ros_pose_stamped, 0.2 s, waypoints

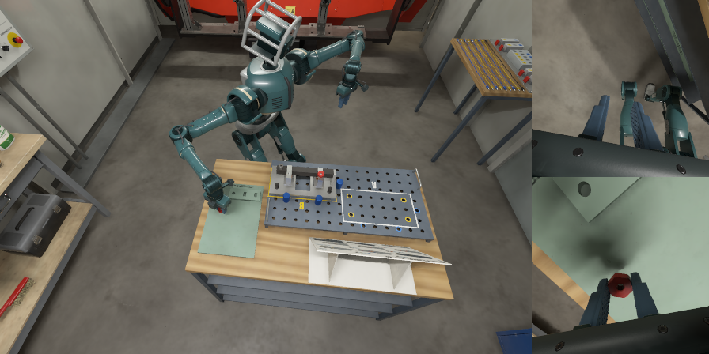R 251 -598 879, 0 0 -100, 98 20 0, 29. L 349 214 1028, 0 0 -100, -14 -99 0, 30. Base. Camera 792 -849 1915, -40 41 -82, 74 67 -3
right_pose: {position: {x: 0.2508, y: -0.5983, z: 0.8792}, orientation: {x: 0.632, y: 0.775, z: 0.000, w: 0.003}}
right_gripper: {position: 0.0285}
left_pose: {position: {x: 0.3489, y: 0.2143, z: 1.0282}, orientation: {x: -0.998, y: 0.068, z: -0.001, w: 0.001}}
left_gripper: {position: 0.0297}
base: {forward: 0.0000, left: 0.0000, turn_left: 0.000}

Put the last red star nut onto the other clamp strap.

right_pose: {position: {x: 0.2713, y: -0.5573, z: 0.9085}, orientation: {x: 0.565, y: 0.825, z: -0.001, w: 0.001}}
right_gripper: {position: 0.0005}
left_pose: {position: {x: 0.3493, y: 0.2147, z: 1.0283}, orientation: {x: -0.998, y: 0.068, z: 0.000, w: 0.000}}
base: {forward: 0.0000, left: 0.0002, turn_left: 0.000}
